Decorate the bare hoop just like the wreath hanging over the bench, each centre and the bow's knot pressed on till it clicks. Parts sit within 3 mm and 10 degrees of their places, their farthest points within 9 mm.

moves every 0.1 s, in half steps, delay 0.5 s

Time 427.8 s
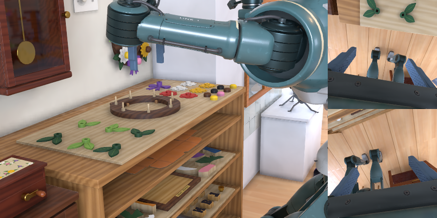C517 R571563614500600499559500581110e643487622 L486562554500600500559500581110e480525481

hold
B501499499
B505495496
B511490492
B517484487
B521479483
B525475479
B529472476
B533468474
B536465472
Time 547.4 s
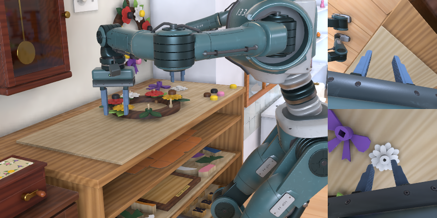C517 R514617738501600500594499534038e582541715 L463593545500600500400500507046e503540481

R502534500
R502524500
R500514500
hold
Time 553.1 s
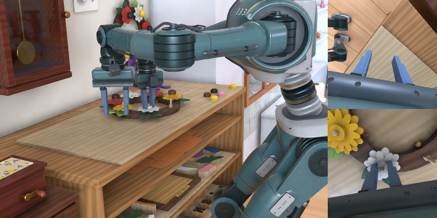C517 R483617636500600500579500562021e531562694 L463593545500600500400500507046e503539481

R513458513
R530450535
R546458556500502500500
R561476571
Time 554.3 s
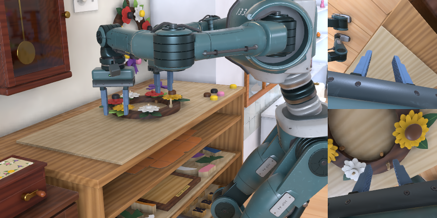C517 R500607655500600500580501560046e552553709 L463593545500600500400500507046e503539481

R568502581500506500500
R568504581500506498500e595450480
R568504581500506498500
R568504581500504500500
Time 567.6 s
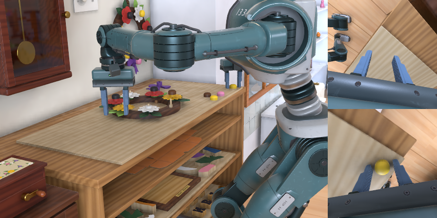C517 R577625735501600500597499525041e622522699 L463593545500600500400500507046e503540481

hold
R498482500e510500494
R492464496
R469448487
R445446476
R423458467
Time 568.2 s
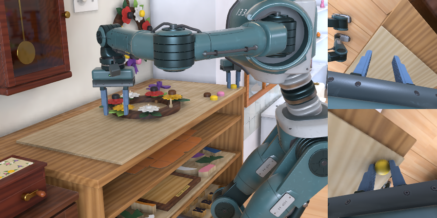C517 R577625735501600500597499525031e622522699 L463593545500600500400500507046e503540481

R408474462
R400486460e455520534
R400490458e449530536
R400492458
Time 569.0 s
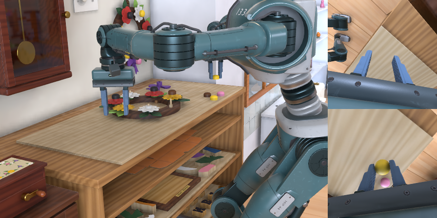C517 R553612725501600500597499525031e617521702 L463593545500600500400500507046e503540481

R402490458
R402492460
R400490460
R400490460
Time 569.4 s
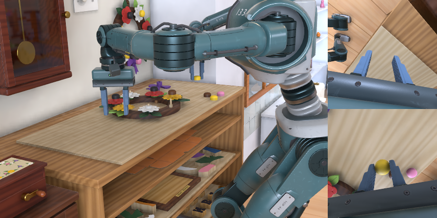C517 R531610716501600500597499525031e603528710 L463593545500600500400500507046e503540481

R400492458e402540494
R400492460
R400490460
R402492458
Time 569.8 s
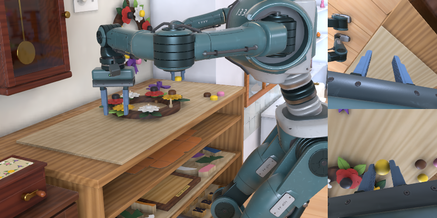C517 R510608708501600500597499525031e586538715 L463593545500600500400500507046e503540481

R402494460
R404502462
R414510466
R443522474
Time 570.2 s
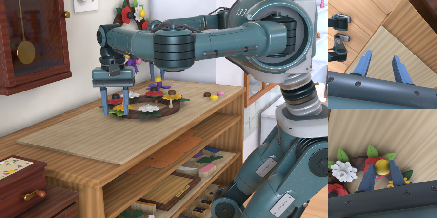C517 R489606699501600500597499525031e565547713 L463593545500600500400500507046e503540481

R472528489
R492520498
R498508500
hold
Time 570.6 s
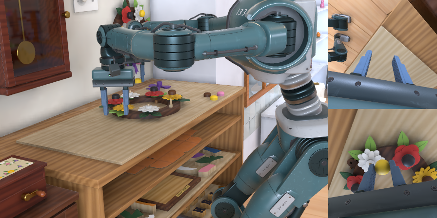C517 R468606691502600500597498525031e544552706 L463593545500600500400500507046e503540481

hold
R502506500
R502514500
R502520500
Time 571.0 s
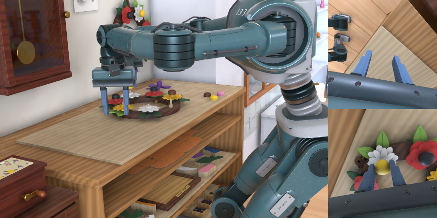C517 R463610688501600500597499525031e536554701 L463593545500600500400500507046e503540481

R500522500
R500516500
hold
R500500500
hold
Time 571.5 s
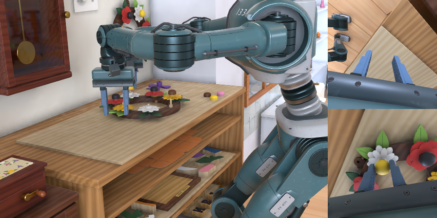C517 R463612688501600500597499525031e536555701 L463593545500600500400500507046e503540481

R500500500500500500510
R500500500500500500506
hold
hold
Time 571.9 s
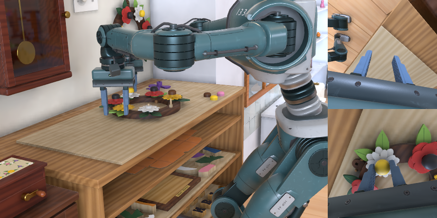C517 R463615688501600500597499525031e536556701 L463593544500600500400500507046e503540481

hold
R500490500
R500480500
R500474500
R502476498
R500486498
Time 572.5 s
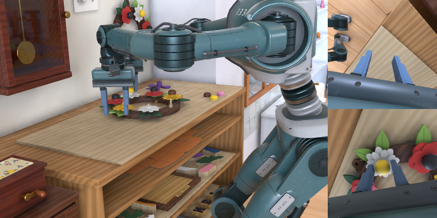C517 R463615688501600500597499525037e537556701 L463593545500600500400500507046e503540481

R500494500
hold
R500500500500500500473
hold
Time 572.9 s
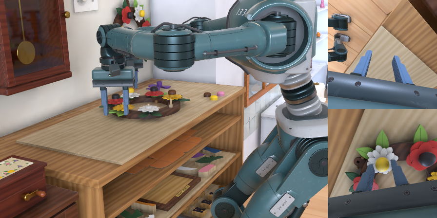C517 R463611688501600500597499525037e537555701 L463593545500600500400500507046e503540481

hold
hold
hold
hold
R500502500
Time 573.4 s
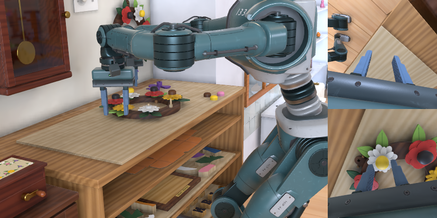C517 R463609688501600500597499525037e537554701 L463593545500600500400500507046e503540481

R500508500
R500514500
R500518500
R500522500
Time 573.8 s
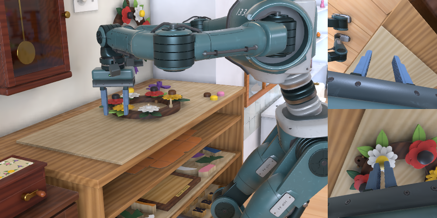C517 R463609688501600500597499525010e537554701 L463593545500600500400500507046e503540481

R500526500
R500532500
hold
hold
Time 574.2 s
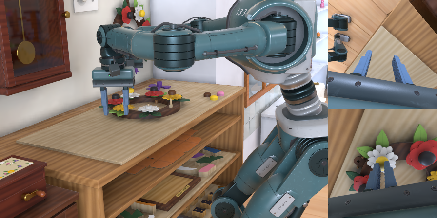C517 R463611688501600500597499525010e537555701 L463593544500600500400500507046e503540481

hold
R502514502
R504496508
R515476533
R531462561502498500530
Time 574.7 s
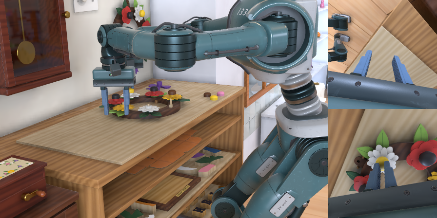C517 R463611688500600500597500525010e537555701 L464593544500600501400500507046e503540481

R540474582504494502500
R542496596506488502500
R544510602508486504500
R546514602510484504500
R546514602510484504500
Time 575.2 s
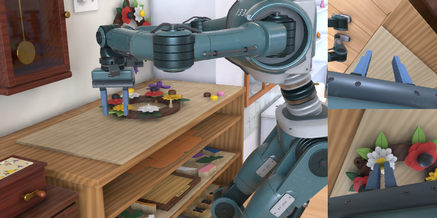C517 R464609691501600500597499525010e538554702 L463594544500600500400500507046e503540481

R546516604510484504500
R544516602510486504500
R544516602510486504500
R544516600508486504500
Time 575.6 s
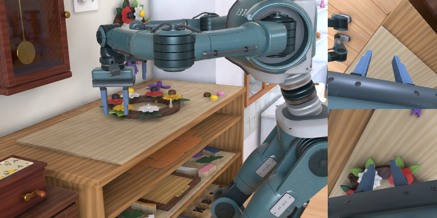C517 R473607710499600504595499532038e549551708 L463593545500600500400500507046e503540481

R542520592506490504500
R531522567
R518522539
R507514518
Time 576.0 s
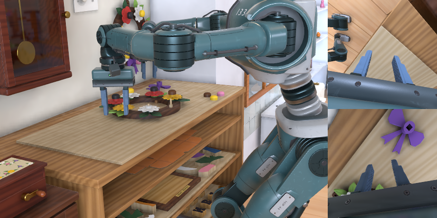C517 R483610732496599511591499542040e559549712 L463593545500600500400500507046e503540481

R502506506
hold
hold
R500518498
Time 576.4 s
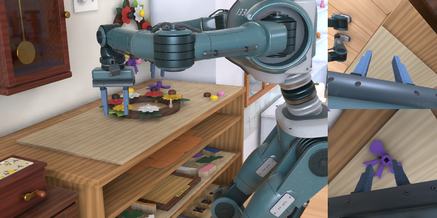C517 R491614750492599515587499549040e564549713 L463593545500600500400500507046e503540481

R500534496
R500536496
R500526498
R500514500
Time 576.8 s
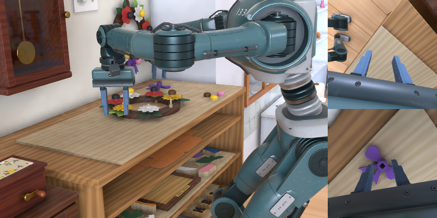C517 R492616753493599515587499549040e564549713 L463593544500600500400500507046e503540481

hold
hold
R500500500502498500460
hold
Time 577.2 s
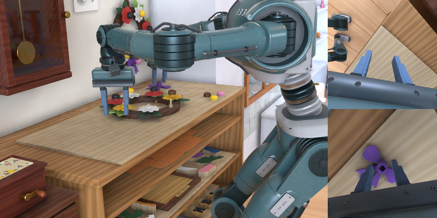C517 R492622752493599515587499549040e563551713 L463593545500600500400500507046e503540481

R500500500500500500500
hold
hold
hold
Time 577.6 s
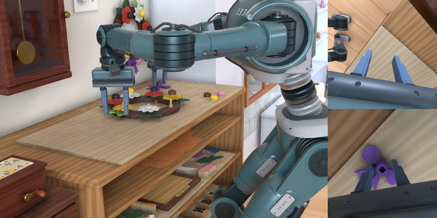C517 R492623752493599515587499549040e563552713 L463593545500600500400500507046e503540481

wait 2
R500480500
R502456496
R503430480500494500500
R504418460500484500500
R507432438500474500500
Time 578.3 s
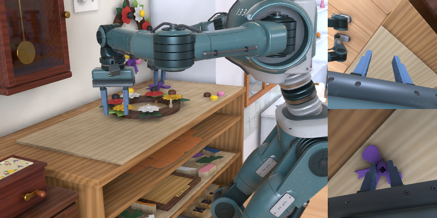C517 R492623752492599516587499549024e563551713 L463593545500600500400500507046e503540481

R509458422500466500500
R509482420500462500500
R507494422500462500500
R507500424498460500500
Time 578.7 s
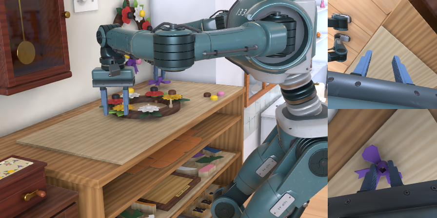C517 R492615751492598515586499551024e566549713 L463593545500600500400500507046e503540481

R507502426498460500500
R507502426500462500500
R507502426500462500500
R509500426500460498500
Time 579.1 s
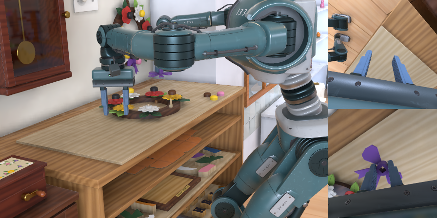C517 R494604736488598514573499569024e574544715 L463593544500600500400500507046e503540481

R509500426500460498500
R507500426500462500500
R507500426500462500500
R509500426500462500500
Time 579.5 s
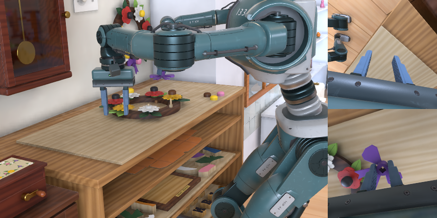C517 R495604720485598510550499587024e579542715 L463593545500600500400500507046e503540481

R509500426498462500500
R507500426498460500500
R507500424500460500500
R509502424500462500500
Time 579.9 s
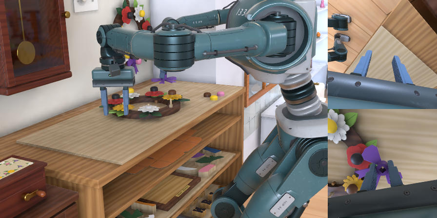C517 R497604704483598505523499597024e580541715 L463593545500600500400500507046e503540481

R509502424500462500500
R509500420500462500500e468510499
R510500413500462498500e458514496
R510502403500468500500e448522492
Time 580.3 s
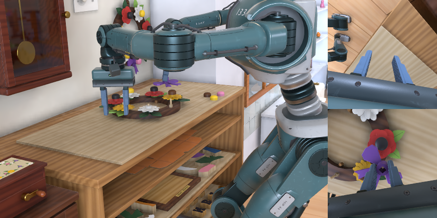C517 R499604688482598500494499600024e579542715 L463593545500600500400500507046e503540481

R512508399500476500500e437524489
R509514422498488500500e449522488
R506516452
R503512480
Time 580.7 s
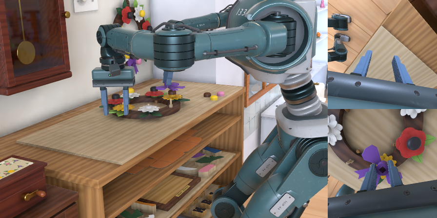C517 R501604671483598495466499594024e573544715 L463593545500600500400500507046e503539481

R502504494500500500500
hold
hold
R498504500
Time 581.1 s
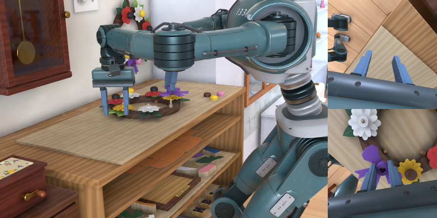C517 R503606652484598492450499587024e562549713 L463593544500600500400500507046e503540481

R498512500500500498500
R500528500
R500542500
R500546500
R500540500
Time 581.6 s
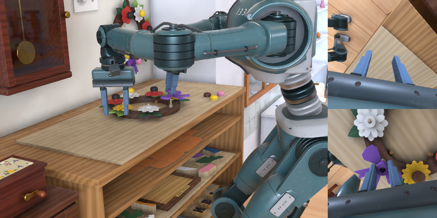C517 R503607649484598491450500587024e560550712 L463593545500600500400500507046e503539481

R500526500
hold
hold
R500500502502500500510
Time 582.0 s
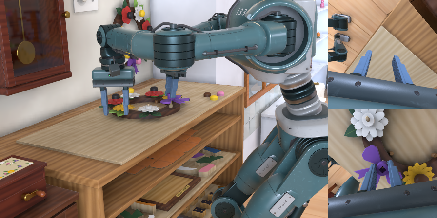C517 R503613649485599491450500587024e559552712 L463593545500600500400500507046e503539481

R500500500502500500507
R500500500
hold
R500498500500500500515
